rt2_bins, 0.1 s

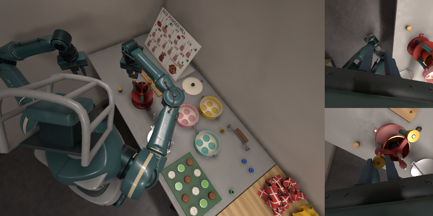R 470 93 233, 0 0 -100, 23 -97 0, 27. L 302 281 311, 0 0 -100, 71 -70 0, 25. Base. Camera 9 -249 1020, 42 13 -90, 46 -88 9

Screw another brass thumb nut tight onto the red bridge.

0 128 128 124 128 129 129 255 128 128 128 128 128 128 197 128 128 128
